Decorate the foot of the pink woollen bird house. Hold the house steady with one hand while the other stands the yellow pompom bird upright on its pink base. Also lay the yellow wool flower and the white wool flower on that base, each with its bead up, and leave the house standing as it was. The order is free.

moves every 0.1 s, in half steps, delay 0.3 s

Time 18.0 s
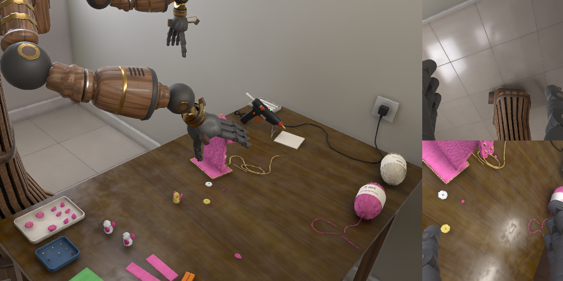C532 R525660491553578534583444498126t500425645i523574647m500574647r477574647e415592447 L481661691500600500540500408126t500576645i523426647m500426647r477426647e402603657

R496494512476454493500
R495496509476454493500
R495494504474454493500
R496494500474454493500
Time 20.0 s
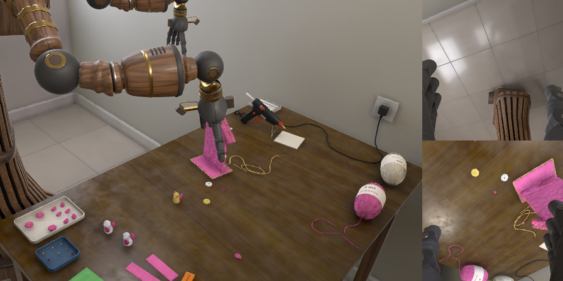C532 R520653490517597516477488597126t500425645i523574647m500574647r477574647e427598458 L481661691500600500540500408126t500576645i523426647m500426647r477426647e402604657

R497490493493480503500
R497490493493482503500
R496492495493484503500
R496492495494486502500
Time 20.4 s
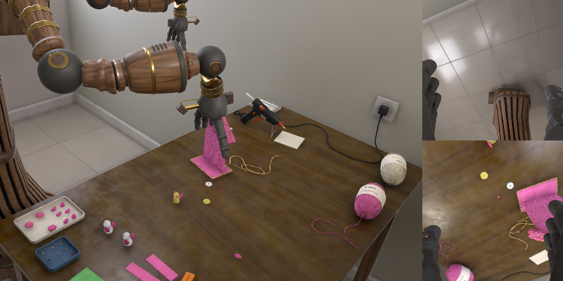C532 R519651488513599511460495592126t500425645i523574647m500574647r477574647e428598459 L481661691500600500540500408126t500576645i523426647m500426647r477426647e402604657

R498494494496488501500
R499494496496490501500
R497496497496492501500
R497496499498494501500
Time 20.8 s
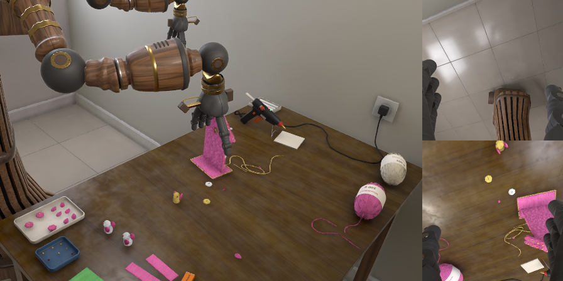C532 R518649487510599508451498587126t500425645i523574647m500574647r477574647e430598460 L481661691500600500540500408126t500576645i523426647m500426647r477426647e402604657

R499498498498496501500
hold
hold
R498498501
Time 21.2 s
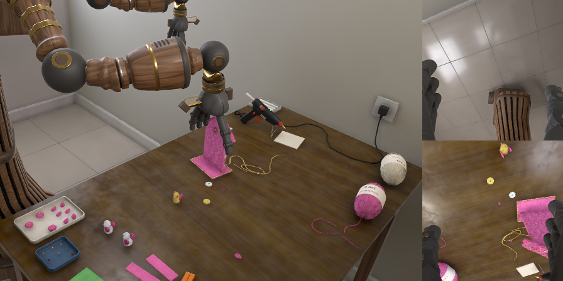C532 R518648486509599506445500583126t500425645i523574647m500574647r477574647e430598460 L481661691500600500540500408126t500576645i523426647m500426647r477426647e402604657

Ri500504499r500504499
Ri500512494r500512494
Ri500518490r500518490
Ri500517490r500517490
Ri500514491r500514491
Ri500511492r500511492
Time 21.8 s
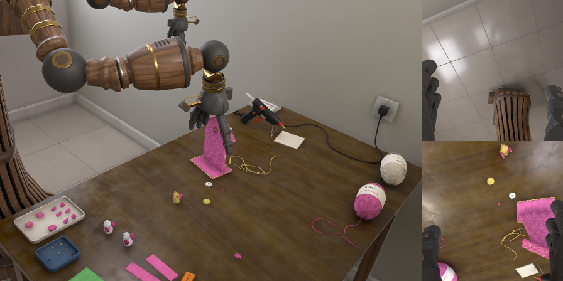C532 R518648486509599506445500583126t500425645i523578645m500574647r477578645e430598461 L481661691500600500540500408126t500576645i523426647m500426647r477426647e402604657

Ri500509493r500509493
hold
Rt500503500m500498500
R500506500t500511500m500489500
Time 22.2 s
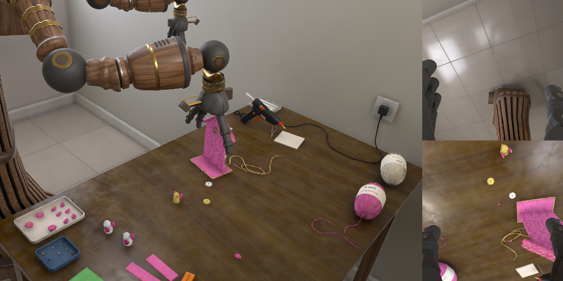C532 R518648486509599506445500583126t500424645i523597634m500574647r477597634e430598461 L481661691500600500540500408126t500576645i523426647m500426647r477426647e402604657

R500514500t500512500m500488500
R500516500t500511499m500489499
R500514500t500508499m500490499
R498508501t500506500m500489500
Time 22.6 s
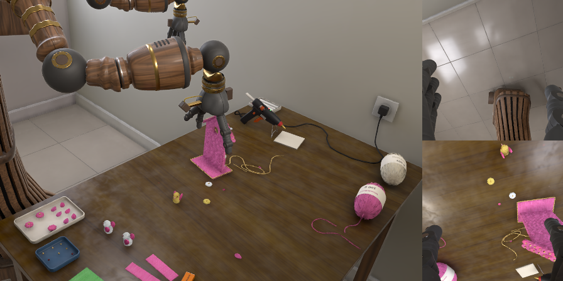C532 R518649486509599506445500583124t500428645i523603629m500570647r477603629e430598461 L481661691500600500540500408126t500576645i523426647m500426647r477426647e402604657

Rt500506500m500488500
Rt500507500m500487498
Rt500508500m500488494
Rt500508500m500487488
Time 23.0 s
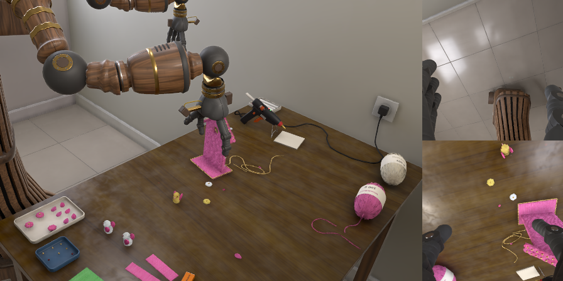C532 R518652486508599506445500583097t500440645i523603629m500555646r477603629e430600462 L481661691500600500540500408126t500576645i523426647m500426647r477426647e402604657

Rt500509499m500488486
Rt500509497m500489490
Rt500509494m500490495
Rt500509491m500498499
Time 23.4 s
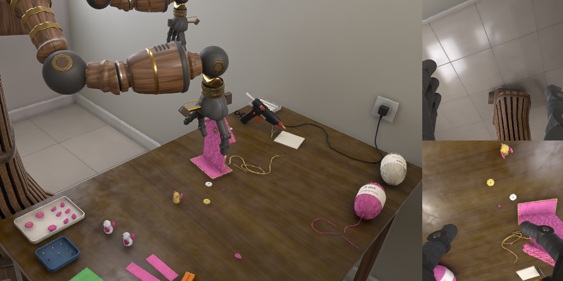C532 R518652486509599506445500583073t500447645i523603629m500538641r477603629e430600462 L481661691500600500540500408126t500576645i523426647m500426647r477426647e402604657

R500500500t500511487m500496499
R500504500t500512489m500498500 L500504500
R500514500t500510493e499514498 L500514500e500514500
R499526498t500507497e499528498 L500526500e500530500
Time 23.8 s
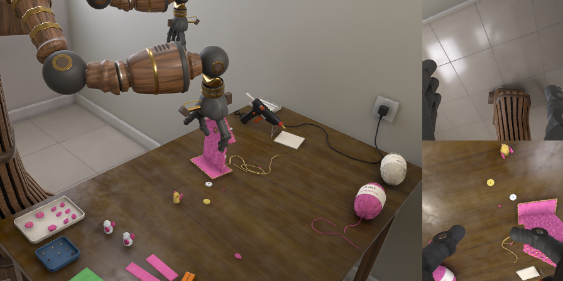C532 R518652486509599506445500583050t500459640i523603629m500526631r477603629e430600462 L481661691500600500540500408126t500576645i523426647m500426647r477426647e402604657

R500538500t500498503m500498500e499538498 L500536500e500542500
R500544500t500498502m500499500e498544501 L500544500e500542500
R500554500t500503500e497548503 L500554500e500542500
R500548500e499546503 L500550500e500542500
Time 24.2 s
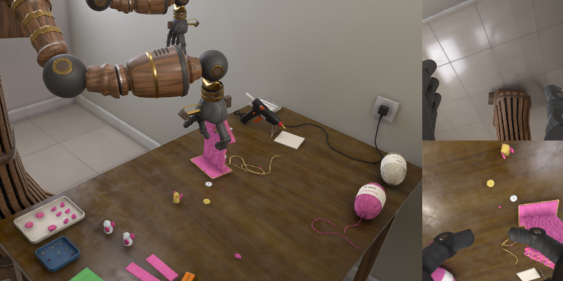C532 R518655486509599506445500583035t500471629i523603629m500525631r477603629e430603462 L481664691500600500540500408126t500576645i523426647m500426647r477426647e402607657

R498544501e498544501 L500544500e500544500
R498542501e499542498 L500540500e500544500
R500542500e499542498 L497540499e500544500
R500540500e500542500 L500540500e500542500
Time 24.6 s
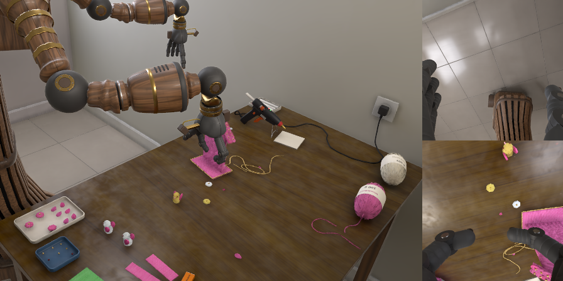C532 R518666486509599506445500583034t500472630i523603629m500524631r477603629e430613462 L481675691500600500540500408126t500576645i523426647m500426647r477426647e402616657

R500540500e499542498 L500542500e500542500
R500540500e499542498 L500540500e500544500
R499542498e499542498 L498542501e500544500
R499544498e500542500 L498542501e500544500
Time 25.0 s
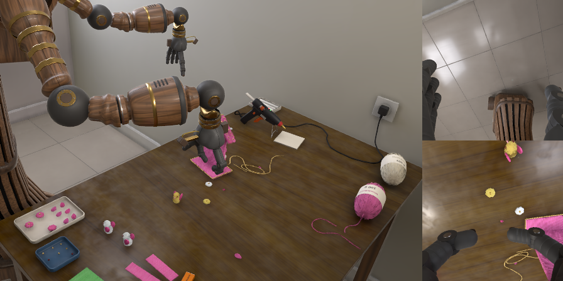C532 R518675486509599506445500583032t500474629i523603629m500524631r477603629e430623462 L481685691500600500540500408126t500576645i523426647m500426647r477426647e402625657

R500542500e500542500 L500542500e500542500
R498540501e499542498 L499540498e500542500
R498540501e499540498 L499540498e500542500
R500536500e499538498 L500536500e500542500
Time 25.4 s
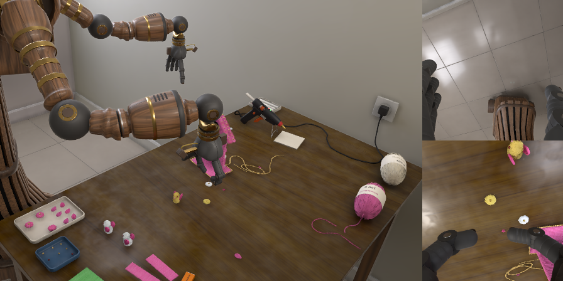C532 R518685486509599506445500583032t500474629i523603629m500524631r477603629e430632462 L481694692500600500540500408126t500576645i523426647m500426647r477426647e402635657

R500526500e502534495 L500526500e500542500
R500514500e500520496 L500514500e500526500
hold
hold
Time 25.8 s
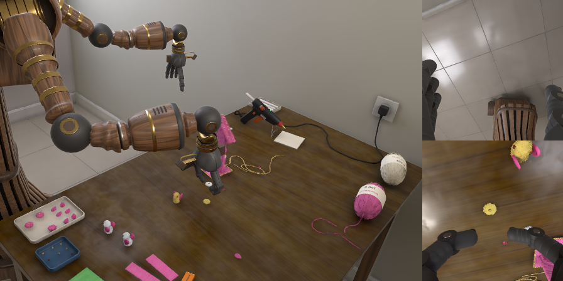C532 R518694486509599506445500583032t500474629i523603629m500524631r477603629e430641462 L481703691500600500540500408126t500576645i523426647m500426647r477426647e402644657

hold
hold
hold
R500516500
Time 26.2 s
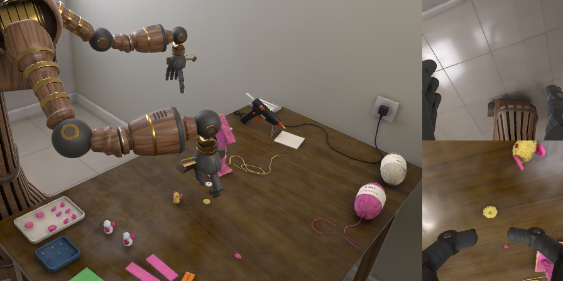C532 R518695486509599506445500583032t500474629i523603629m500524631r477603629e430644462 L481705691500600500540500408126t500576645i523426647m500426647r477426647e402647657

R500532500
R500538500
R499538498
R499532498
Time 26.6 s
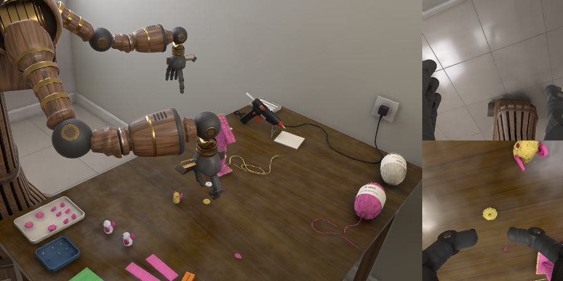C532 R518698486508599506445500583032t500474629i523603629m500524631r477603629e430644462 L481705691500600500540500408126t500576645i523426647m500426647r477426647e402647657

R500528500
R500520500
R500514500
hold
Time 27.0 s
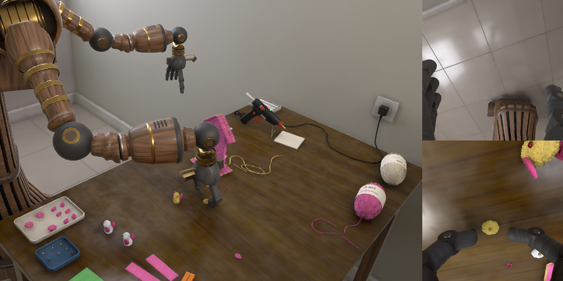C532 R518706486508599506445500583032t500474629i523603629m500524631r477603629e429648465 L481705691500600500540500408126t500576645i523426647m500426647r477426647e402647657

hold
Rt500503500m500496500
R500500500t500504500m500495500
hold
Rt500504500m500495500
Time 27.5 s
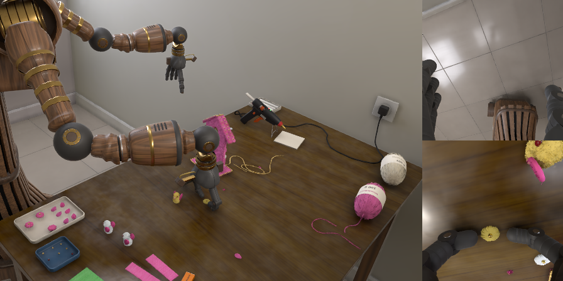C532 R518708486509599506445500583031t500474629i523603629m500523630r477603629e429649466 L481705691500600500540500408126t500576645i523426647m500426647r477426647e402647657

Rm500495500
Rt500503500m500495500
Rt500503500m500495500
Rt500504500m500495500
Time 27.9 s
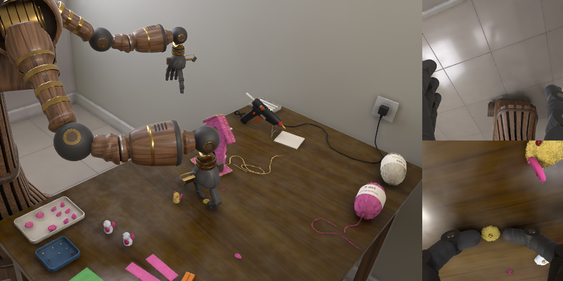C532 R518708486508599506445500583023t500478629i523603629m500518630r477603629e429649466 L481705691500600500540500408126t500576645i523426647m500426647r477426647e402647657

Rt500504500m500495500
Rt500499499i500499501m500499499r500499501
Rt500499499
Ri500498502r500498501
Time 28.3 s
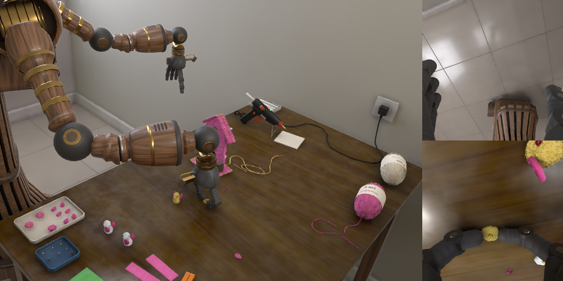C532 R518708486509599506445500583015t500481629i523603629m500513631r477603629e429649466 L481705691500600500540500408126t500576645i523426647m500426647r477426647e402647657

R500498500t500501500m500499500r500498501
R500490500r500499501
R500478500r500499501
R498468505
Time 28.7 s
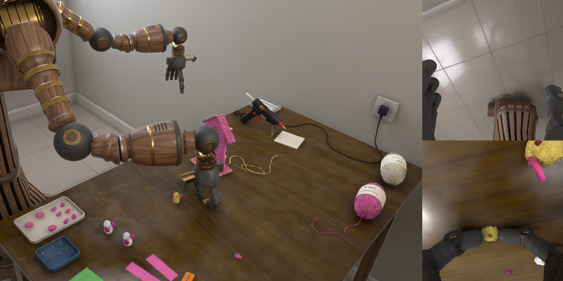C532 R518708486508599506445500583015t500480629i523603629m500513630r477601630e429649466 L481705691500600500540500408126t500576645i523426647m500426647r477426647e402647657

R496464512m500498499
R493464531505496496500
R489470548510494494500
R485482564512492493500
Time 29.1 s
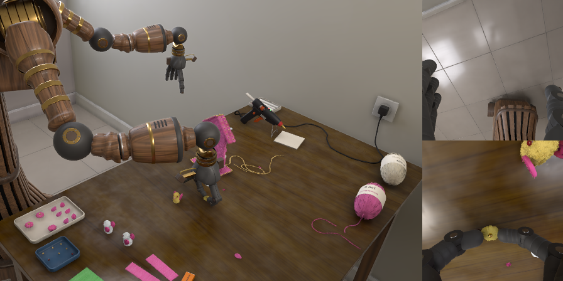C532 R518704486509599506445500583014t500481629i523601631m500513631r477600632e429648465 L481705691500600500540500408126t500576645i523426647m500426647r477426647e402647657

R485490575512490493500
R482498585515488494500
R480498592514490492500
R479498588514490492500
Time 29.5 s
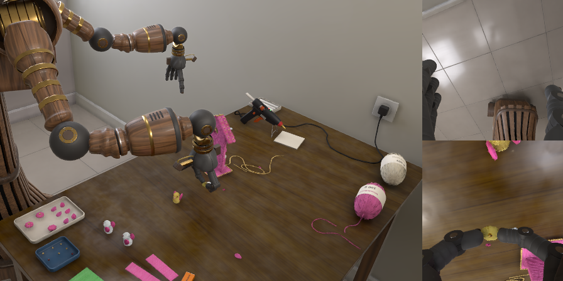C532 R516698496512599512441498581014t500481629i523601631m500513631r477599632e427647463 L481705691500600500540500408126t500576645i523426647m500426647r477426647e402647657

R480498581514490492500
R483500571513492495500
R486500563509494496500
R491502553507494495500
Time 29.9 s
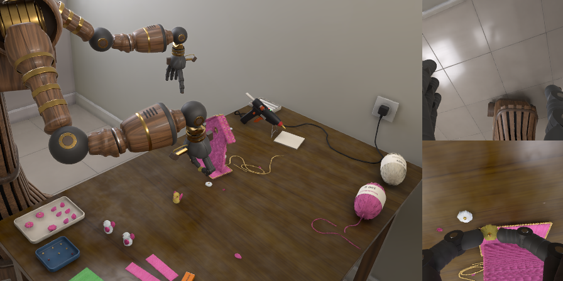C532 R512697515516596523435493576014t500481629i523601631m500512630r477599632e425653467 L481705691500600500540500408126t500576645i523426647m500426647r477426647e402647657

R495506543507494495500
R500512528507496497500
R502514516
R501510508502498499500
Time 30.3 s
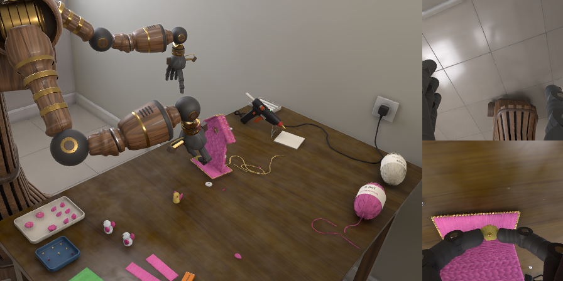C532 R509697529519593530431491571014t500481629i523601631m500512630r477599632e423659474 L481705691500600500540500408126t500576645i523426647m500426647r477426647e402647657

hold
hold
hold
hold
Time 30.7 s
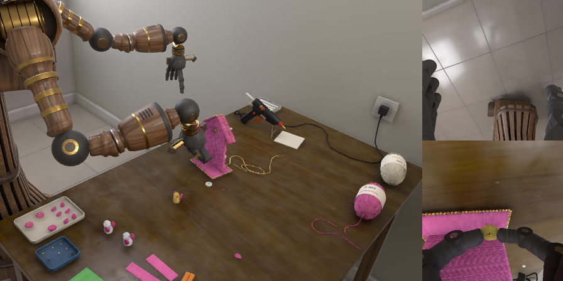C532 R510700534519592534429489569014t500481629i523601631m500512630r477599632e422662478 L481705691500600500540500408126t500576645i523426647m500426647r477426647e402647657

hold
R501498497
hold
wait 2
R503508503
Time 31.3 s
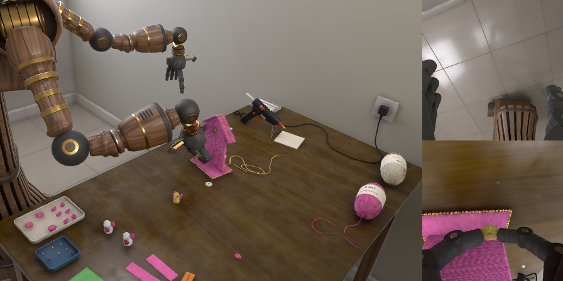C532 R510700534519592534429489569014t500481629i523601631m500512630r477599632e422662478 L481705691500600500540500408126t500576645i523426647m500426647r477426647e402647657

R505516507
R507518508
R507516506
R504514505
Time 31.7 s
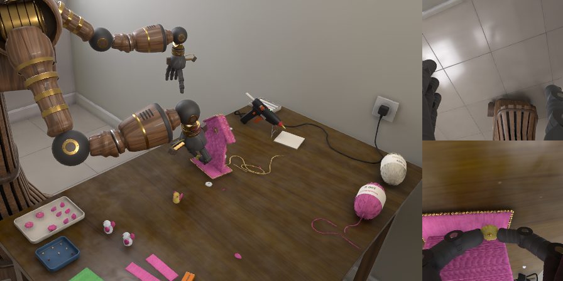C532 R510701534519592534429489569014t500481629i523601631m500512630r477599632e422662478 L481705691500600500540500408126t500576645i523426647m500426647r477426647e402647657

R503510503
hold
hold
hold
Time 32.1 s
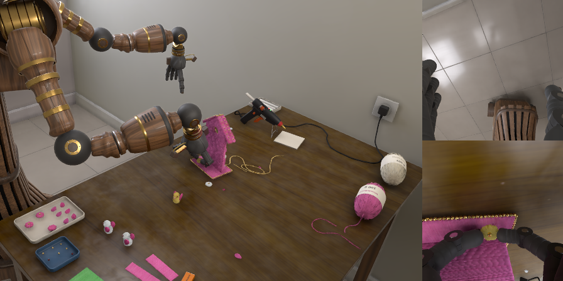C532 R512705535519592534429489569014t500481629i523601631m500512630r477599632e423664482 L481705691500600500540500408126t500576645i523426647m500426647r477426647e402647657

Rm500499500
Rm500499500
Rt500498500m500502500
Rt500497500m500503500
Rt500495500m500505500
Rt500493500i500501499m500510500r500502499
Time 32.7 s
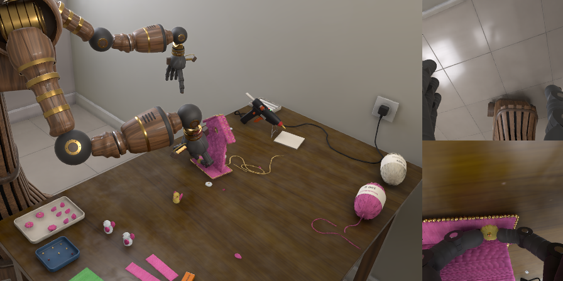C532 R512705535519592534429489569014t500481629i523601631m500512631r477599632e423664482 L481705691500600500540500408126t500576645i523426647m500426647r477426647e402647657

Rt500496500m500509500r500502498
Rr500502498
Ri500502498r500502498
hold
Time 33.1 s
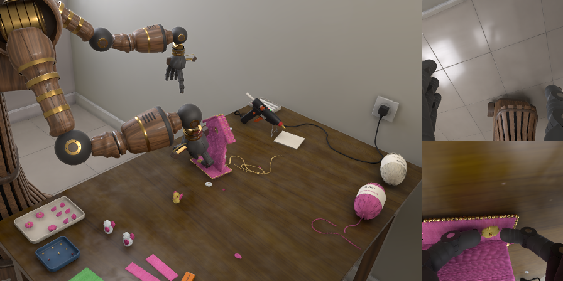C532 R512705535519592534429489569023t500476629i523601631m500517631r477600632e423664482 L481705691500600500540500408126t500576645i523426647m500426647r477426647e402647657

hold
Ri500503497
hold
hold
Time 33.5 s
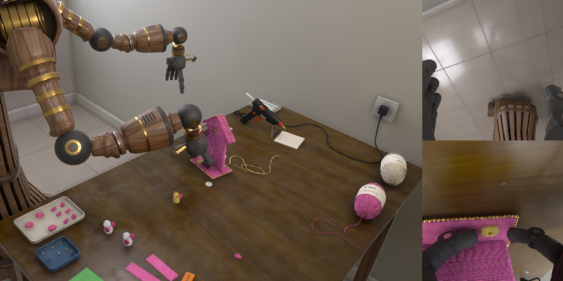C532 R512705535519592534429489569031t500474629i523600631m500524631r477602630e423664482 L481705691500600500540500408126t500576645i523426647m500426647r477426647e402647657

hold
hold
R498494501
R497486499
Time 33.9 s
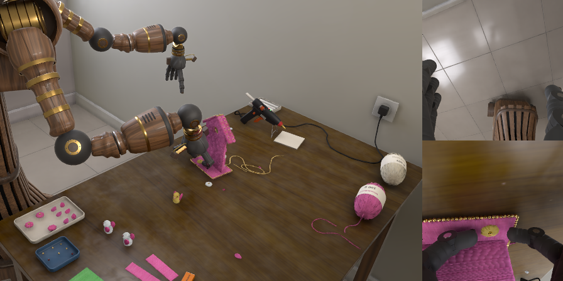C532 R512705535519592534429489569032t500474629i523600631m500524631r477602629e423664482 L481705691500600500540500408126t500576645i523426647m500426647r477426647e402647657

R494478496
R491474493
R487474490
R487476488
R490482491
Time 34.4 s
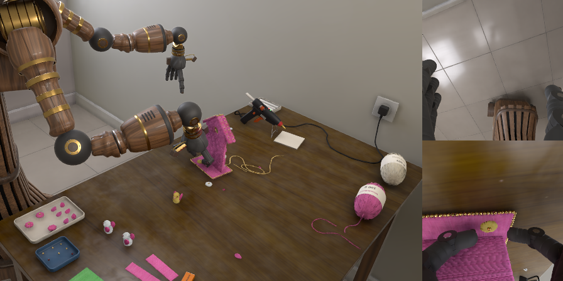C532 R511702535519592534429489569032t500474629i523600631m500524631r477602629e423664481 L481705691500600500540500408126t500576645i523426647m500426647r477426647e402647657

hold
hold
hold
R492492490498500501500
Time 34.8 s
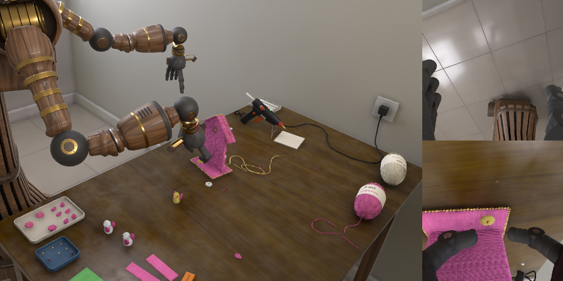C532 R509698533519592534429490569032t500474629i523600631m500524631r477602629e422661475 L481705691500600500540500408126t500576645i523426647m500426647r477426647e402647657

R486488475498498501500
R497492460490490502500
R514500447483480505500
R527508442481476506500
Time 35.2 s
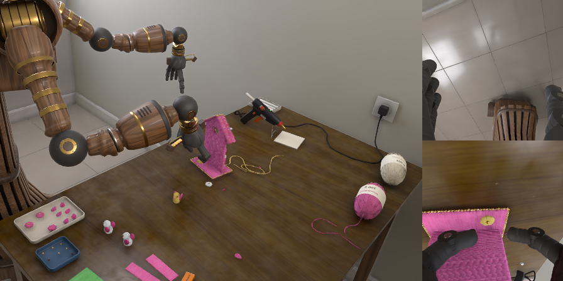C532 R508697532519592533429490569032t500474629i523600631m500524631r477602629e422660474 L481705691500600500540500408126t500576645i523426647m500426647r477426647e402647657

R535514441481478506500
R534514445481480506500
R529512454482482503500
R524510463484484502500
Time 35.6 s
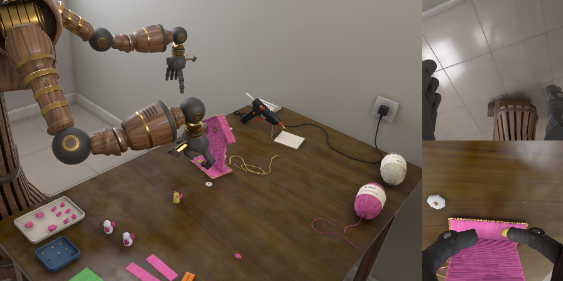C532 R510697522513596526421494561032t500474629i523600631m500524631r477602629e425656472 L481705691500600500540500408126t500576645i523426647m500426647r477426647e402647657

R520508468486486503500
R516506476490490502500
R512506480492494501500
R506502489
